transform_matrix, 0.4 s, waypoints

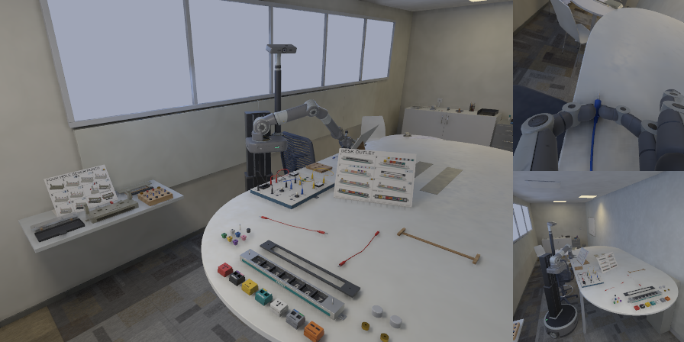R -122 848 13, -32 70 -64, 79 57 23, 4, tips 0 -16 159, 30 113 167, 0 11 160, -30 114 166. Base. Camera 2302 -458 798, -92 17 -35, 19 98 -2
matrix: -0.524 0.790 -0.320 -0.122 0.431 0.570 0.700 0.848 0.735 0.228 -0.639 0.013; gripper: 0.004; thumb: 0.000 -0.016 0.159; index: 0.030 0.113 0.167; middle: 0.000 0.011 0.160; ring: -0.030 0.114 0.166
base: 0.000 0.000 0.000

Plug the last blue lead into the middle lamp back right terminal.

matrix: -0.525 0.789 -0.319 -0.122 0.429 0.569 0.701 0.848 0.735 0.231 -0.638 0.025; gripper: 0.000; thumb: 0.000 -0.007 0.153; index: 0.030 0.107 0.171; middle: 0.000 -0.003 0.153; ring: -0.030 0.101 0.174
